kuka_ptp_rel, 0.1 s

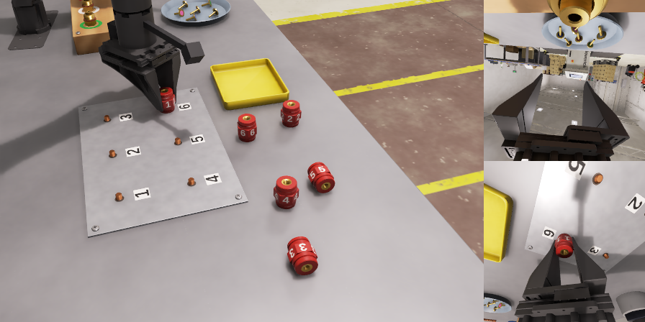R joints 45 23 100 57 90 -91, 345 -75 21, 0 0 -100, -69 -72 0, 27. L joints -1 -39 155 1 86 -6, 358 296 106, 89 -6 -46, 10 99 7, 75. Camera 395 -759 435, 8 78 -63, 99 -12 -2

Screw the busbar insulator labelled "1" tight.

R: PTP_REL {A1 -0.35, A2 1.69, A3 -2.47, A4 0.66, A5 0.02, A6 11.38}
R: GRIP(23.8)
